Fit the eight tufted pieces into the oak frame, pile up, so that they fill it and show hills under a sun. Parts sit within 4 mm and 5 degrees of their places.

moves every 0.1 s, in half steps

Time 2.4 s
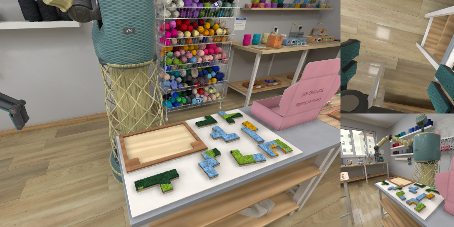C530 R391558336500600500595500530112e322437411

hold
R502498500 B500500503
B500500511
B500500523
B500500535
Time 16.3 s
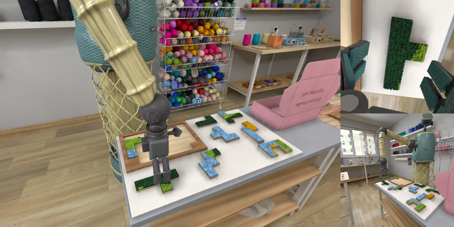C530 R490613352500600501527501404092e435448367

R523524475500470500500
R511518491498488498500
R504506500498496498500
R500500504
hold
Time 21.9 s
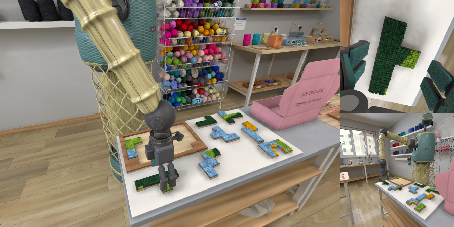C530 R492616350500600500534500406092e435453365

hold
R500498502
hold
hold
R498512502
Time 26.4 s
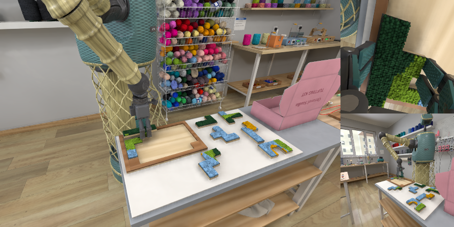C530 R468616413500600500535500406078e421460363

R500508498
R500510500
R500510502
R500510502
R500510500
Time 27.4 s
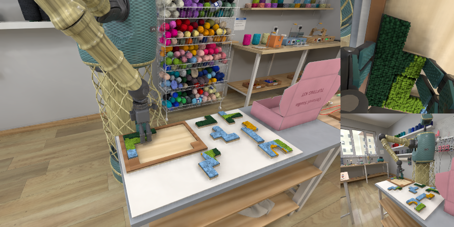C530 R467622413500600500536500407078e422465362

R498504502
hold
hold
R500500500500500500510
R500500500500500500509
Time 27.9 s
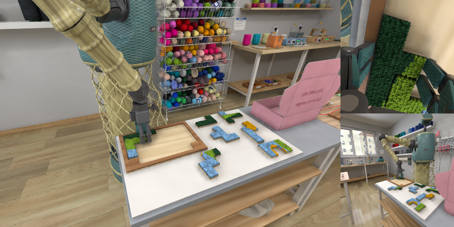C530 R467623413500600500536500407085e422466361

hold
hold
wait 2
R500496502
R500484502
R504472502500500500493
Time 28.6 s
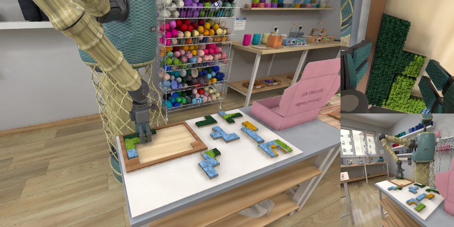C530 R467622413500600500536500407087e422465362

R519462508
R538462515500500500488e527474507
R569468525e560480505
R595478534500500500494e600488508
R608486540e623494515
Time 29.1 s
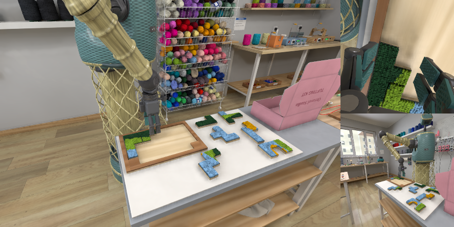C530 R481613417500600500536500407068e435458364

R612492542500500500494e623498519
R610494542
R608494542500500498493
R608494542
R610496540
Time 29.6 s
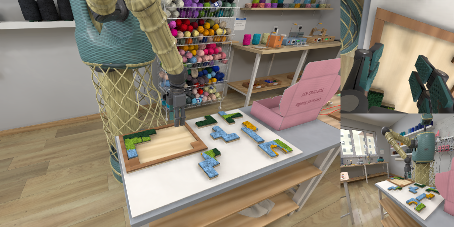C530 R510611429500600499536499407055e467457372

R612494540
R608496540502500500500
R606500539
R598506536500500498497
R573516527500500498497
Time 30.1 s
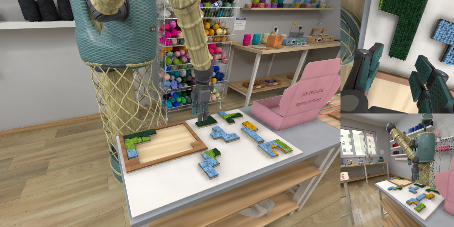C530 R539611439500600500536500407052e492458385

R544522516
R519518506
R506508501
hold
hold
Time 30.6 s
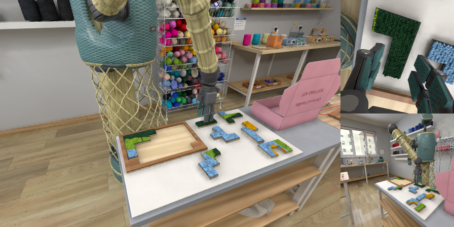C530 R545615442500600500536500407052e498461387

R498502500
R498512500500502500500
R498522500
R500528500
R500528500
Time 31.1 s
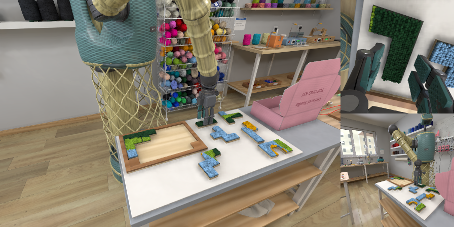C530 R545620441500600500535500406052e499465387

R500522500
R502512500498500500475
hold
R500502502500500500500
hold
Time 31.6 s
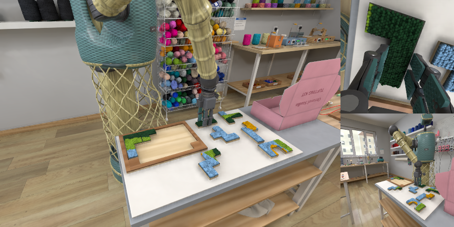C530 R545622441500600500535500406038e500467388

hold
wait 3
R500498500
R500492500
R500482502
R500468502
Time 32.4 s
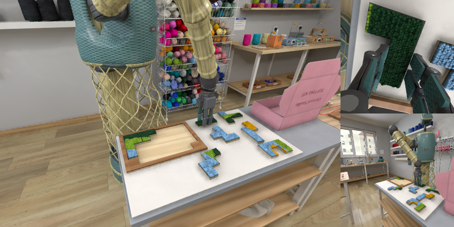C530 R545621441500600500535500406038e500466388

R500458500500498500500e479472491
R494460497500488500500
R484470496500472500500
R473478493500448500500
R463484491500428500500
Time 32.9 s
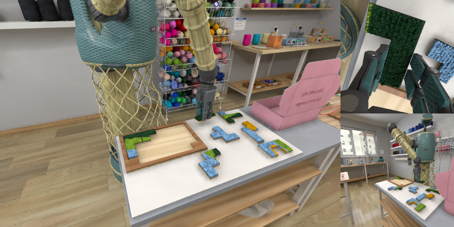C530 R542612440500600500555500416038e495458386

R457488491500418500500
R453492490500414500500
R455496488498412500500
R455498488498414500500
R455500490500412502500
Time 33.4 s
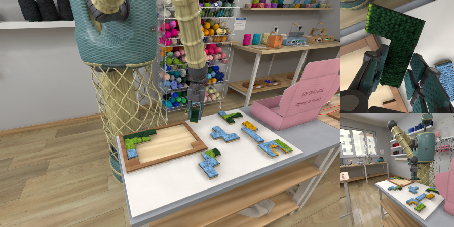C530 R530610437501600500598499481038e492450388

R455498490500414502500
R455498490500414500500
R455498488498414500500
R455500488498412502500
R455500488498412502500e530472538
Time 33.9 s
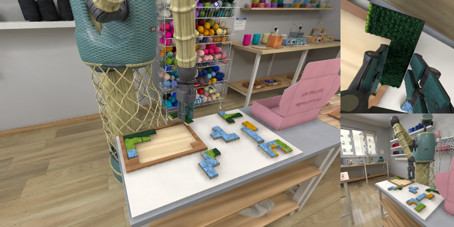C530 R518610434501600500581499559038e497440395

R455498490500414500500e520476531
R453498490500414500500e519482527
R453502488500414502500e519488525
R457504491500414502500e516494518
R459506491500416500500e514500514
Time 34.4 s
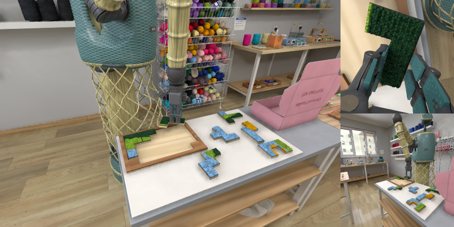C530 R505610431500600501513499599038e501437401

R459510489498420500500e513504508
R467516492498440500500e512516501
R480518496500462500500e508520497
R490516499500482502500
hold
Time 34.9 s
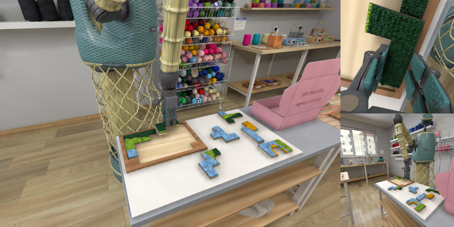C530 R498614429500600500465500594038e504440401

R500502500500500500500
hold
hold
hold
hold
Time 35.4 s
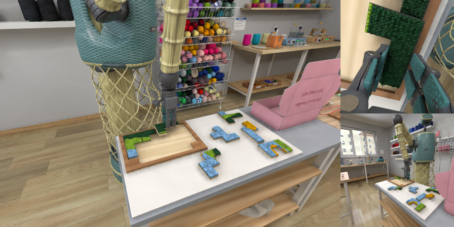C530 R498615429500600500465500594038e504440401

R500500500
R500504498
R500508498
R500510500500500498500
R498510502
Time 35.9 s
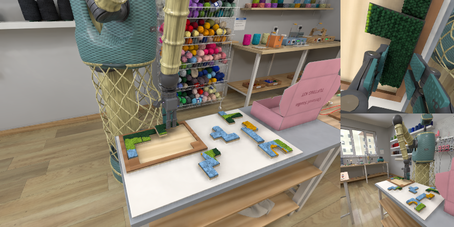C530 R498616429501600500465500594038e503442400

R498510502
R500510500
R502510500
R500510502
R496510503
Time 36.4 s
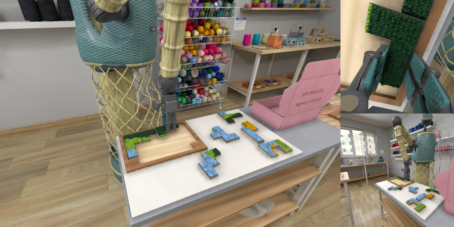C530 R498619429501600500465500594038e504446398

R496508503
R498506502
R498504502
R498502500
hold
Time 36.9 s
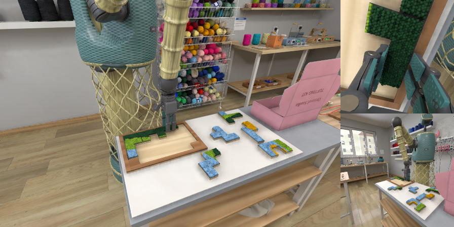C530 R498621429501600500464500593038e504447398

hold
R500500500500500500500
hold
hold
hold
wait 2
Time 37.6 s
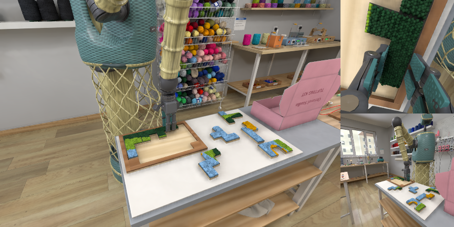C530 R498621429501600500464500593038e504447398

hold
hold
R500500500500500500510
R500500500500500500509
hold
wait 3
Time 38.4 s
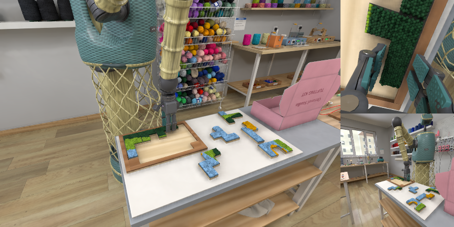C530 R498621429501600500464500593047e504447398

R500496502
R498484502
R502472502500504500500
R517466508500512500500
R536464519500522500503
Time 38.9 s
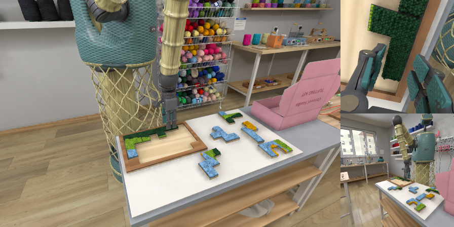C530 R499616430501600500468500595047e504442400

R568470535500540500500
R595478546500556500500
R606488553500564502500e564482585
R608494554500564502500e567488593
R606498551502562500500e566492601
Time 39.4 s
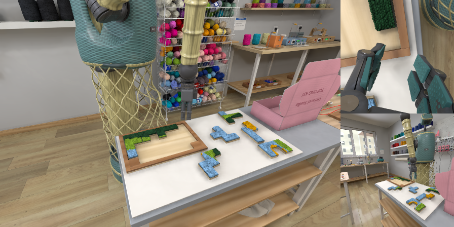C530 R523611442500600499518501598050e518435421

R597498546502558498500e563492609
R563498532500538498500e536496567
R523498513e502502502
Re483506462
Re476508449
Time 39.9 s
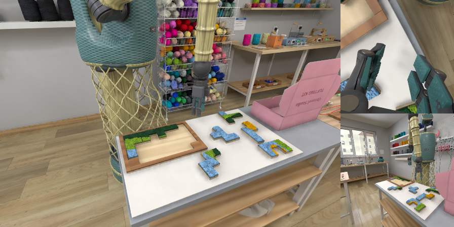C530 R537610449501600500544500590050e526434434

R498500498500500500500e474510446
Re474512446
R515500508500508500503e476516449
R555498525500532500500e495520477
R594498542500556500500
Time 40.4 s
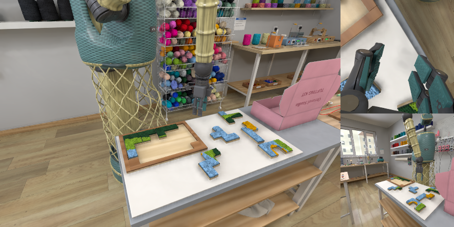C530 R542610451500600500554500584053e521438423

R610496556500566500500
R612498558500566500500
R606502551500564498500
R595512544502558498500e536536535
R570520533500542498500
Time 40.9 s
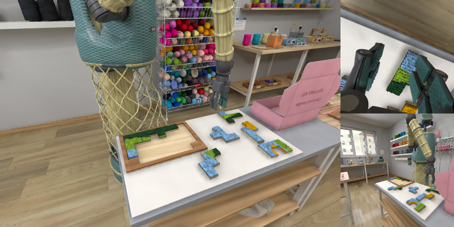C530 R570611464500600500592500540053e529446429

R545522524500526498500
R519516510500512498500
R502508500
R500502498
hold
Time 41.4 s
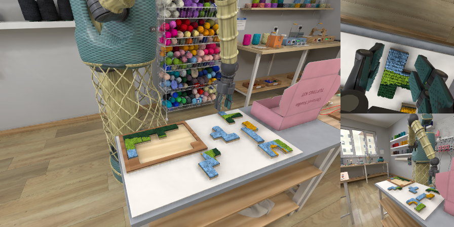C530 R576615467500600500596500528053e533451433

hold
hold
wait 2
R500500500
hold
hold
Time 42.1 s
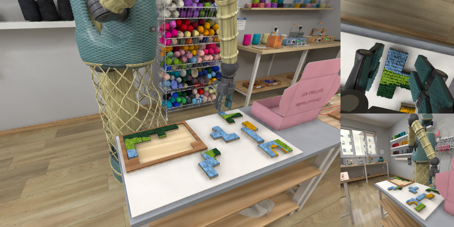C530 R576615467500600500596500528053e533450433

R500512498
R502524498
R502530500
R500530502
R498522502
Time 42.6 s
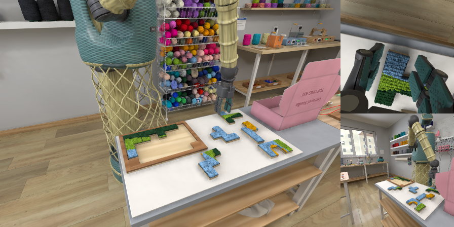C530 R576621467500600500596500528053e535456433

R500512500500500500474
hold
hold
hold
hold
hold
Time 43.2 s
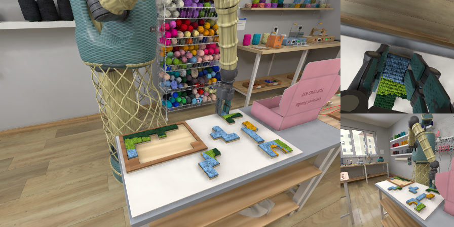C530 R576622467500600500596500528038e535457433

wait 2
R500498500
R500490500
R500480500
R500468500e492472501
R498460500500502500500
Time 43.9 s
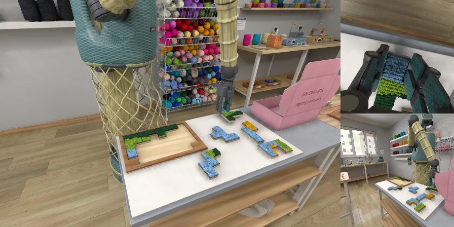C530 R576617467500600500596500528038e534454433

R491460493500514500500
R480468481500530500500
R466476466500556500500e488454513
R451484454500580500500e493450527
R444488447500590502500e496454534
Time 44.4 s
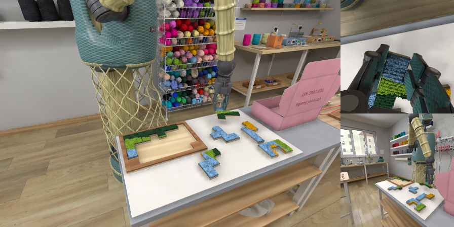C530 R569611460501600500599499488038e530442435

R442492446500592502500e500462534
R440496444498594502500e500470530
R440500444498594500500e499478522
R441500442500594500500e498486514
R443498443500594500500e496488503
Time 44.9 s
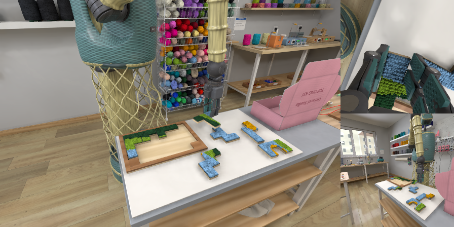C530 R551610443501600500546500411038e530434442

R442498445500592502500e490492487
R440498444500594502500e483494474
R440500444500594502500e478496463
R441500442498594500500e477496459
R442500445498592500500e477498459
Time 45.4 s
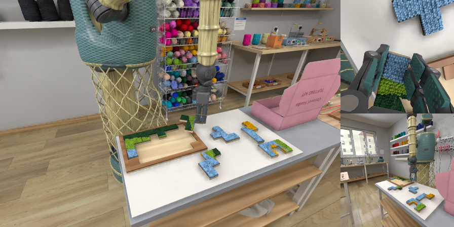C530 R537610429501600500468500405038e525433434

R435502440500606502500
R427506435500616502500
R435510440500598500500
R457516458498568500500
R477520477498544500500
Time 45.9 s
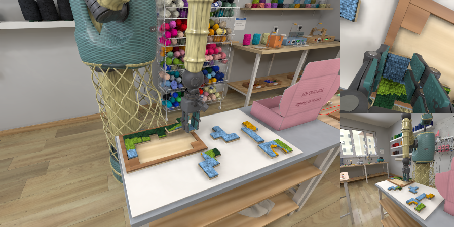C530 R522613415501600500409500459038e519435422

R491514493500520502500
R496508498
R498502500500500500500
hold
R502498502
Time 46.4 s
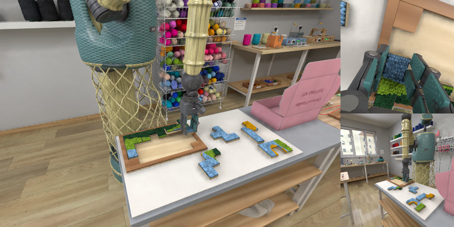C530 R521615414500600500407500465038e519437421

hold
hold
hold
R500502502
R502504502
